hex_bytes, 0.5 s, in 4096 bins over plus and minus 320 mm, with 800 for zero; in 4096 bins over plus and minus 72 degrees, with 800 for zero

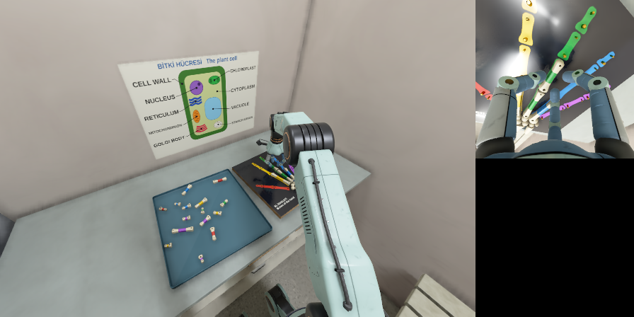R 197 597 680, 6 100 3, 81 -7 58, 30, tips 0 -24 146, 19 12 146, -19 12 146. Base. Camera 646, 0 64 77, 100 0 0

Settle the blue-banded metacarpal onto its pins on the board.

6EF87E79783A7FA8C4C678008008008008008007F58057FF800800800
